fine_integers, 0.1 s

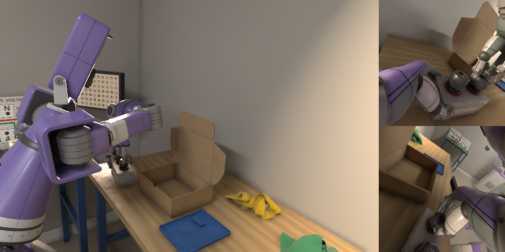R 348 81 111, 0 0 -100, -27 -96 0, 30, tips 15 24 124, 24 67 126, 6 71 125, -10 40 59. L 365 168 46, -18 -82 -54, -98 21 0, 70, tips 15 -5 124, 23 -90 126, 6 -90 125, -10 -43 55. Base. Camera -155 -968 626, 61 74 -29, 78 -62 6
34796,8098,11147,31088,-4219,12,3003,1483,2394,12422,2439,6743,12559,575,7051,12530,-987,4042,5869,36496,16836,4577,14112,-17527,7718,7004,1474,-471,12449,2333,-8978,12566,644,-8971,12477,-991,-4327,5549,0,0,0

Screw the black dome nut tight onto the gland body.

34694,8103,11047,29118,-11900,-37,1543,1694,4565,11819,2286,5775,12314,540,5934,12203,-988,4142,5643,36465,16809,4555,14143,-17517,7734,5557,1712,-3661,12062,2219,-7458,12560,527,-7353,12216,-989,-4331,5542,-21,-13,2
